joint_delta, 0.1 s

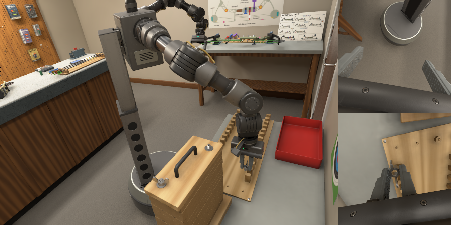R joints 3 85 -43 66 -51 10 30, 245 -761 144, 0 -1 -100, -67 75 -1, 19. L joints 112 23 -143 88 -39 53 -167, 501 216 345, -44 -30 -85, -57 82 0, 110. Torso joints 863. Base. Camera -152 -1273 785, 20 84 -50, 94 -31 -14

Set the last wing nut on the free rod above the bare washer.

R478605492598517550560481 L501501500502500499500500 B500500500
